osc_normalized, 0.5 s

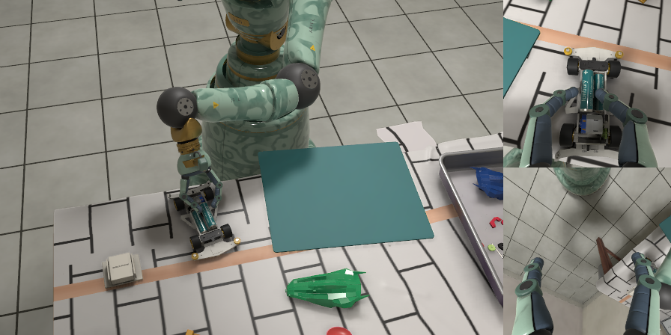R 357 21 1006, 0 0 -100, 0 100 0, 83, tips 0 -49 96, 0 49 97. L 571 291 796, 32 56 -77, 86 -50 0, 16, tips 0 13 96, 0 -14 97. Camera 955 650 1534, -52 -36 -77, -59 81 2

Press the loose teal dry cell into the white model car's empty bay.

[0.000, 0.000, 0.000, 0.000, 0.000, 0.000, -1.00, 0.000, 0.000, 0.000, 0.000, 0.000, 0.000, 0.000, 0.000, 0.000, 0.000, 0.000, 0.000, 1.00, 0.000, -0.037, -0.002, 0.000, 0.043, -0.002]
